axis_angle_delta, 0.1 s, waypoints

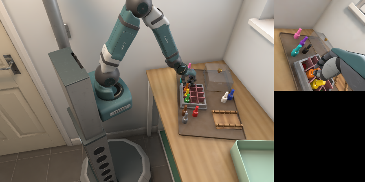R 506 -93 100, 1 -2 -100, 98 -21 2, 5, tips 15 35 124, 21 54 125, 4 57 125. Base. Camera -179 -677 908, 36 61 -71, 85 -52 -2

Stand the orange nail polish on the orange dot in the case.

position: 0.1 0.0 -0.7; rotation: -0.46 0.35 0.81 0.7; gripper: 0.0; thumb: 0.0 0.7 -0.1; index: 0.0 -0.4 -0.2; middle: 0.1 -0.3 -0.1
